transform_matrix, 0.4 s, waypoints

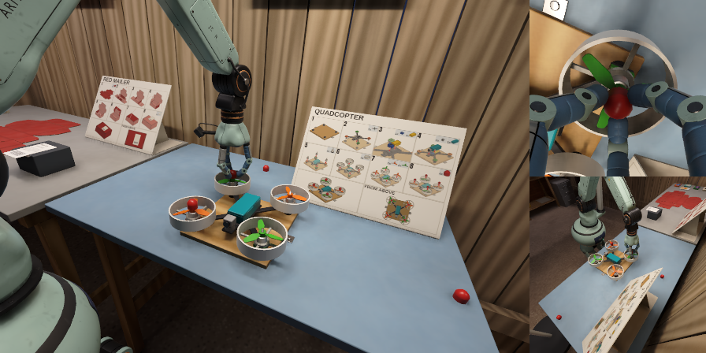R 454 -95 94, 1 -1 -100, 99 -12 1, 20, tips 0 -18 147, 16 9 147, -16 10 147. Base. Camera -109 -419 406, 83 33 -45, 40 -92 7
matrix: 0.121 0.993 0.008 0.454 0.993 -0.121 -0.007 -0.095 -0.006 0.009 -1.000 0.094; gripper: 0.020; thumb: 0.000 -0.018 0.147; index: 0.016 0.009 0.147; middle: -0.016 0.010 0.147
base: 0.000 0.000 0.000

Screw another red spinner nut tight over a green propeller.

matrix: 0.613 0.790 0.009 0.454 0.790 -0.613 -0.003 -0.095 0.003 0.009 -1.000 0.092; gripper: 0.004; thumb: 0.000 -0.011 0.143; index: 0.007 0.004 0.142; middle: -0.006 0.003 0.142
